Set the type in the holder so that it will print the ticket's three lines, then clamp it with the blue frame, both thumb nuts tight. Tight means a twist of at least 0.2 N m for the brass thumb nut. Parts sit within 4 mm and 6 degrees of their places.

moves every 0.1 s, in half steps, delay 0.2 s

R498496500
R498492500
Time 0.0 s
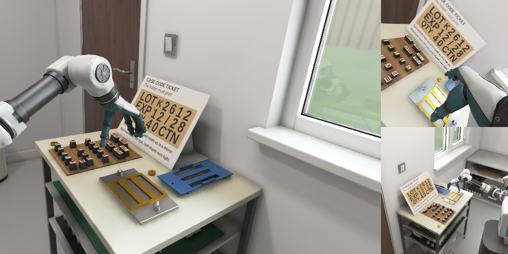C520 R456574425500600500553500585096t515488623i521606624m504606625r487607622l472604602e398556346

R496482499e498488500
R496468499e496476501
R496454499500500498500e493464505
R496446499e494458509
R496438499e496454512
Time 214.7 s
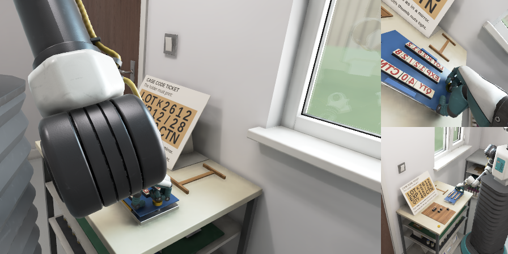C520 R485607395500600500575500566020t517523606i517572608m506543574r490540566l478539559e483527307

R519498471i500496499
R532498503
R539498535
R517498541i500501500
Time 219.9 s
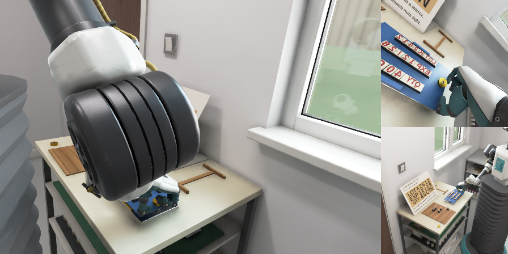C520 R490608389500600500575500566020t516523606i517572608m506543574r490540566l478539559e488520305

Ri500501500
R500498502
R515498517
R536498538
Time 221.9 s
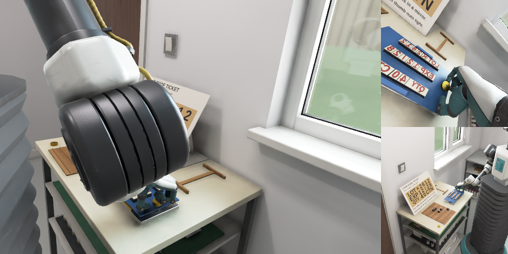C520 R489607393500600500575500566021t517523606i517574608m506543574r490540566l478539559e487523306

R530496541i500500501
R502498537i500501500
R476498524i500501500
R467496525
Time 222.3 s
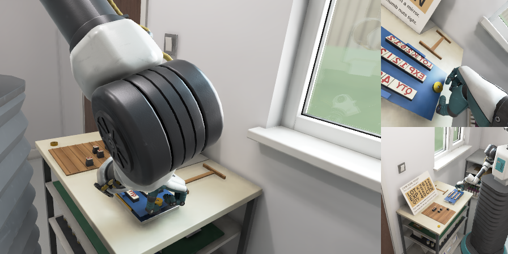C520 R495607393500600500575500566019t517523606i517570608m506543574r490540566l478539559e494519310

R470496536t505500500
R477496541
R470498521t505501499
R458500483t502502499
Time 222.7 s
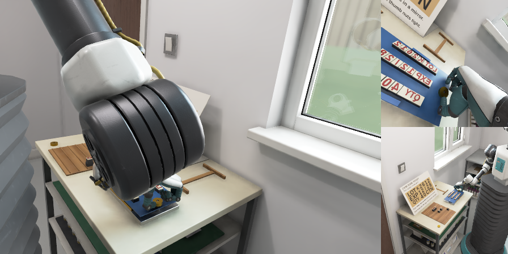C520 R491607397500600500575500566021t514521607i517571608m506543574r490540566l478539559e489525311

R466498462t500501500
R495496467t499500500
R518496477t498500500
R529500474
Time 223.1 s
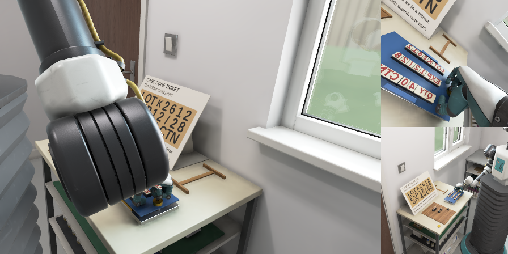C520 R485608397500600500576500566019t518523606i517571607m506543574r490540566l478539559e481529308

R524500465
R519500461
R525498486i500495499
R539498523
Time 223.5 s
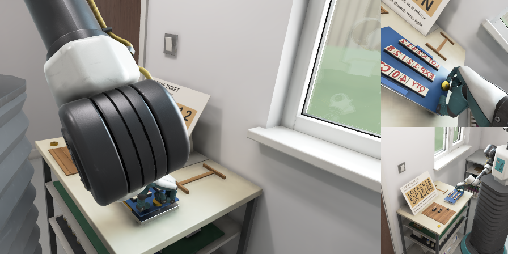C520 R489607393500600500575500566021t517523606i517574608m506543574r490540566l478539559e487523306

R529498543i500499500
R500498535i500501500
R476498524
R468496523
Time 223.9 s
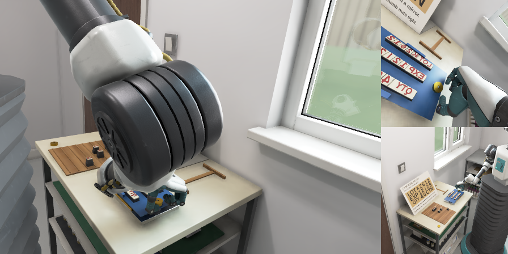C520 R495608393500600500575500566019t517523606i517570607m506543574r490540566l478539559e494519310

R472496534t504500501
R479496543t506500500
R470498521
R456498485t503502499
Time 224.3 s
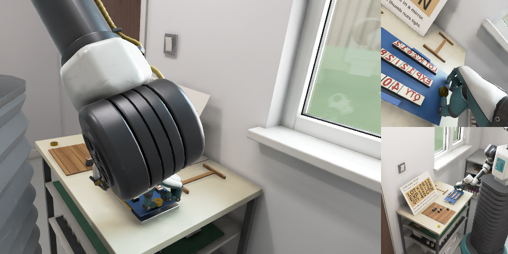C520 R491608397500600500575500566021t514522607i517571607m506543574r490540566l478539559e489525311

R466498462t500501499
R493496466t499500500
R518498477t498500500
R529500474
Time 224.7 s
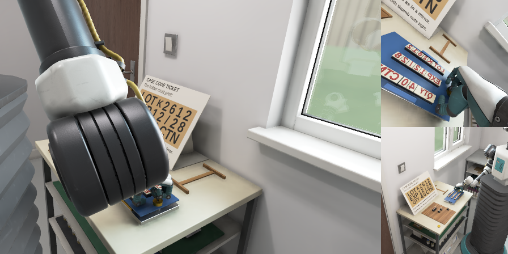C520 R485608397500600500576500566020t519523606i517571607m506543574r490540566l478539559e481529308

R526500464
R519500461i499496499
R525498486i500495499
R539496523
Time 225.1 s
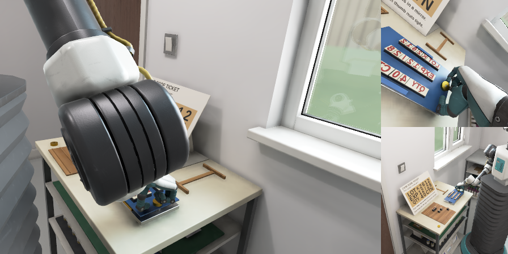C520 R489607393500600500575500566021t517523606i517574608m506543574r490540566l478539559e487523306

R529496543i500499500
R502498537i500501500
R476498524
R468496523
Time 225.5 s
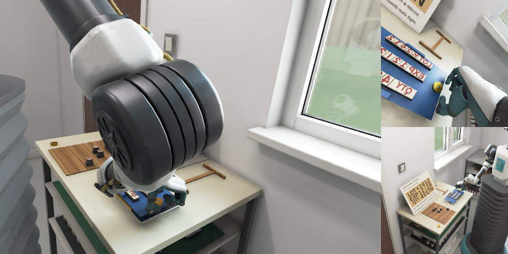C520 R495607393500600500575500566019t517523606i517570607m506543574r490540566l478539559e494519310

R470496536
R479498543t505501500
R483498515t505502499
R485498471
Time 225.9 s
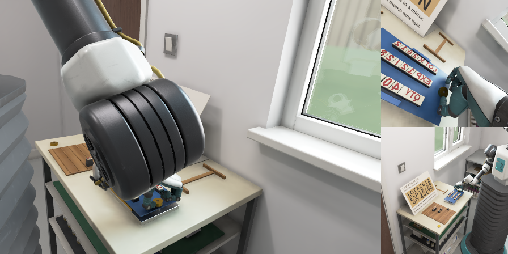C520 R491607397500600500575500566021t514521607i517571607m506543574r490540566l478539559e489525311

R489498443t500501499
R496496451t498500500
R502496466
R501498468
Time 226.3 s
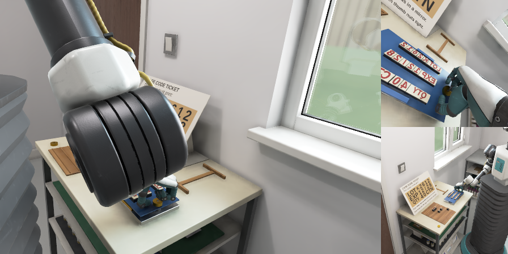C520 R488608395500600500575500566019t519523606i517571607m506543574r490540566l478539559e486525308

R505498481i500495499
R517498497i501494499
R519498507i500498500
hold
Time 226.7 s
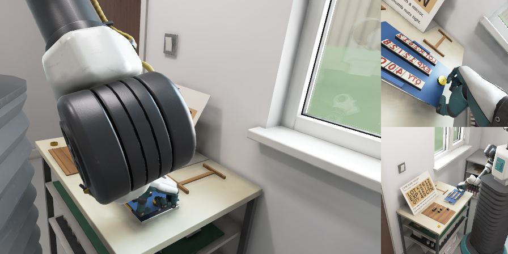C520 R489607389500600500576500566020t517523606i517572608m506543574r490540566l478539559e487521304

Ri500501500
Ri500501500
hold
hold
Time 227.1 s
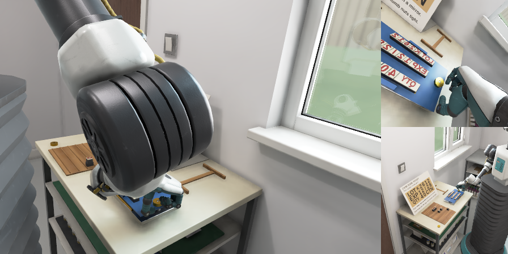C520 R492608390500600500575500566019t517523606i517570608m506543574r490540566l478539559e491519306

hold
R497498504
hold
hold
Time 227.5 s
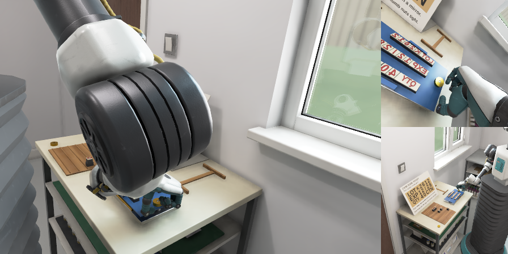C520 R492607390500600500575500566019t517523606i517571607m506543574r490540566l478539559e491519306

hold
R498498526
R496498548
R493496554
R490498539
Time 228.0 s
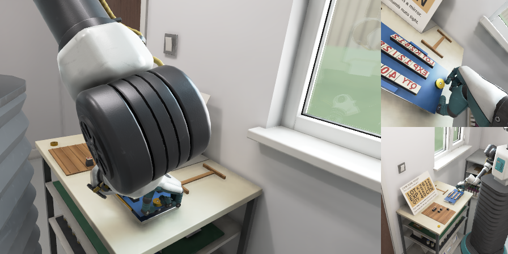C520 R492608392500600500575500566019t517523606i517571607m506543574r490540566l478539559e490520307

R491496533
R494498536
R488498522t501502499
R480498501
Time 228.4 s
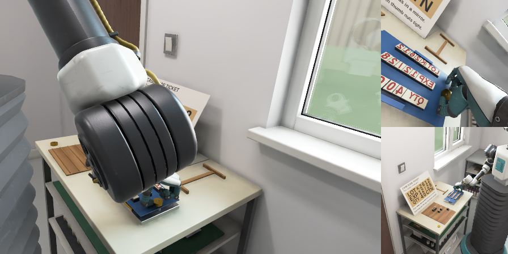C520 R490608399500600500575500566021t517521607i517571608m506543574r490540566l478539559e488526311

R479496470t500502499
R486496449t500501500
R498496449t499500500
R506498463t500499500
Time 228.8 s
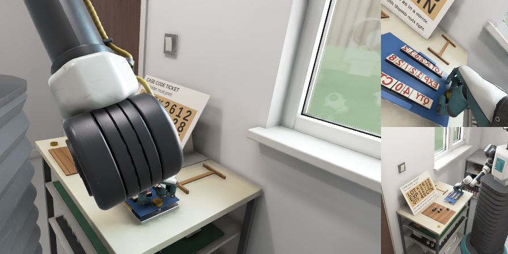C520 R488608398500600500575500566019t517523606i517571607m506543574r490540566l478539559e485528311

R505500468
R503500468i500494499
R509498483
R518498503i501493498
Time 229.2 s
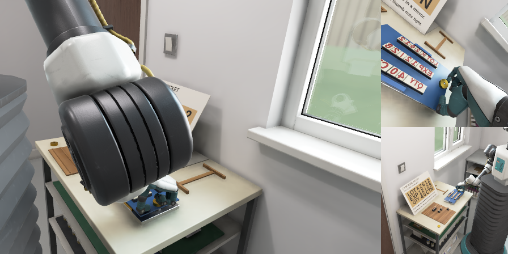C520 R489607391500600500575500566022t517523606i516576608m506543574r490540566l478539559e487523306

R517498533
R508500552i500501500
R495498554
R489498541
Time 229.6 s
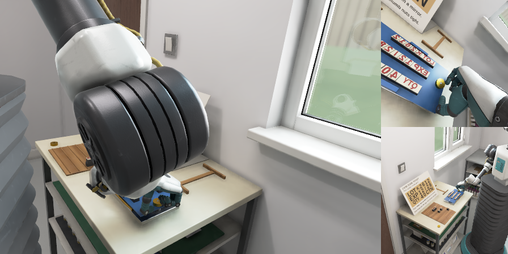C520 R492608392500600500575500566019t517522606i517568607m506543574r490540566l478539559e490520307

R491496531
R492496533t501502499
R489498520t500503499
R480498501
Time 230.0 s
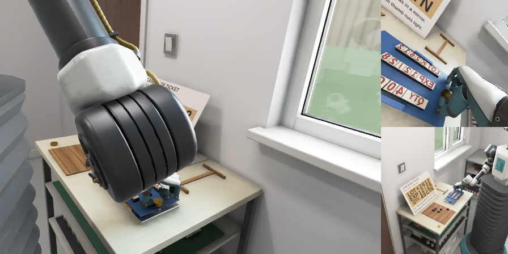C520 R490608400500600500575500566022t517520607i517571607m506543574r490540566l478539559e488526311

R479498470
R486496449
R498498449
R506498463
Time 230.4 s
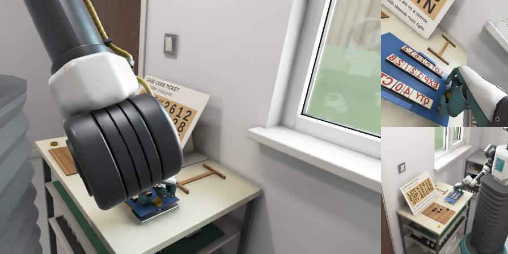C520 R488608398500600500575500566019t517523606i517571607m506543574r490540566l478539559e485528311

R507500469
R503500468i500494499
R509498481i500493499
R516498501t500499500i501493499
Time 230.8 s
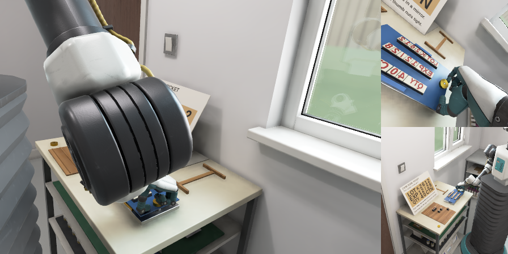C520 R489607391500600500575500566021t517523606i516576608m506543574r490540566l478539559e487523306

R517498531
R508498552i500501500
R495498554
R489498541
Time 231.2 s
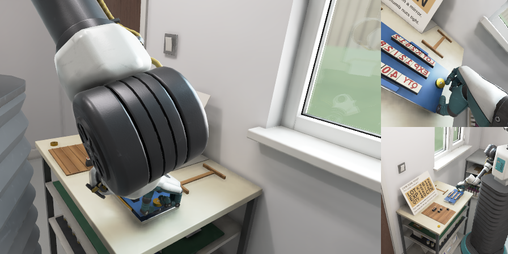C520 R492608392500600500575500566019t517523606i517568607m506543574r490540566l478539559e490520306

R491496531t500501500i500501500
R494496534t501502499
R488498522t501503498
R480498501t500503498
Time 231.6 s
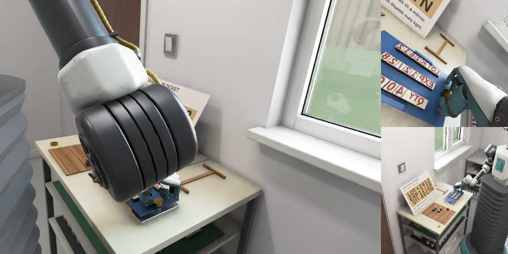C520 R490607399500600500575500566022t517520608i517571607m506543574r490540566l478539559e488525311

R479498470t500503499
R486498449t499500500
R498498449
R506496463t500499501
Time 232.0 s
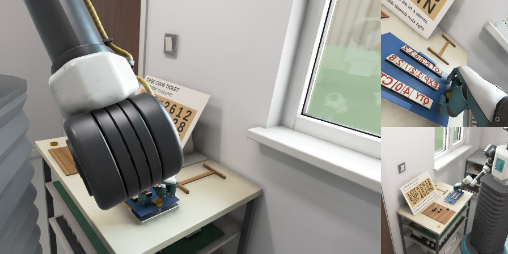C520 R488608398500600500575500566019t517524606i517571607m506543574r490540566l478539559e485528311

R507498469
R503500468i500494499
R509500481i500493499
R517498497i501494499
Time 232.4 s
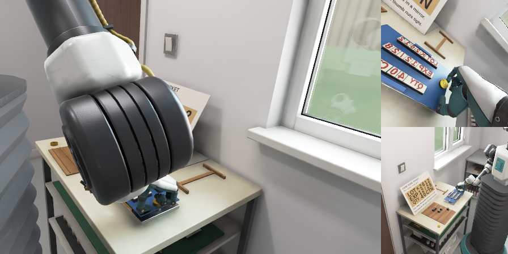C520 R489607391500600500575500566022t517523607i516576608m506543574r490540566l478539559e487523306

R517498509i500496499
Ri500501500
hold
hold
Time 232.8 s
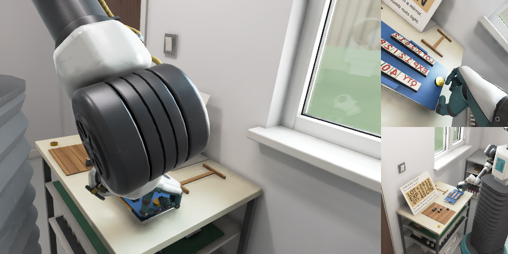C520 R492608390500600500575500566018t517523607i517568607m506543574r490540566l478539559e490519306

Ri500501500
R495496507500492500500t500499500i500501500
R492498523500476500500
R491498533500462500500
R491498533500456500500
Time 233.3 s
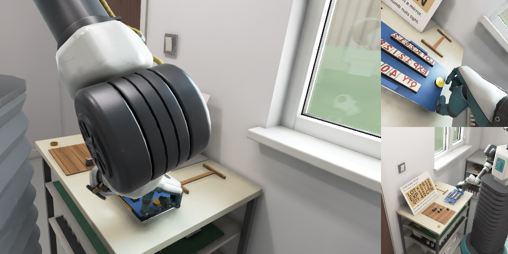C520 R492608390500600500575500567019t517523607i517571607m506543574r490540566l478539559e490519306

R492498521500456500500
R494498509500456500500
R495498503500464500500
R498498500500480500500
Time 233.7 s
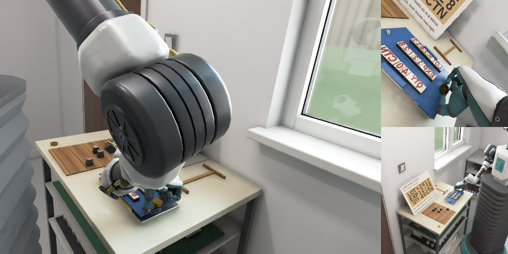C520 R490608396500600500554500584020t517522607i517571607m506543574r490540566l478539559e496516310

hold
hold
hold
Rt500511500i501490501
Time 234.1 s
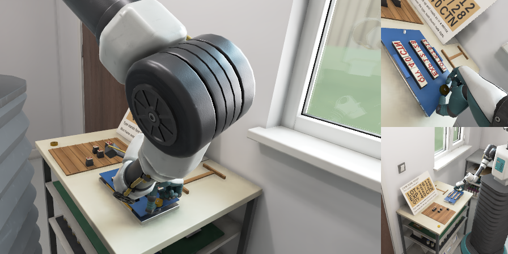C520 R490608396500600500540500592020t517522607i517571607m506543574r490540566l478539559e500512312

R498496502t500505499i500496499m500500499
Rt501511496i502490496m500500497r500500497l501500498
R497498504500504500500t502515493i503487492
R497498504500516500500t502516493i503485493m500500497r500500497l501501497
R497496504500532500500t501517493m500500497r500500497
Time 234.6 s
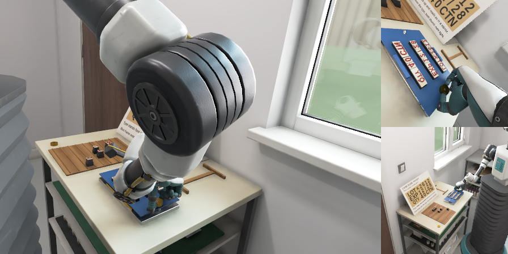C520 R490608396500600500540500592011t517528606i518565607m506543573r490540565l478539559e500512312

R497498504500550500500i502485493m500500497l501500498
R497498504500562500500t502517492m500500497r500500497l500500498
R498500502500568500500i502485492m500500497l500500498
R498500502500568500500m500500497r500501497l500500498
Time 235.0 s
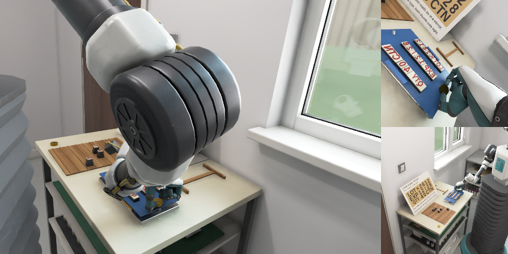C520 R490607396500600500556500583010t517529606i518565607m506543569r490540561l479540556e496517310

R498500502498570500500
R498498502498570500500m500500497r500501498l500501498
R498498502498570500500
R498500502500566498500
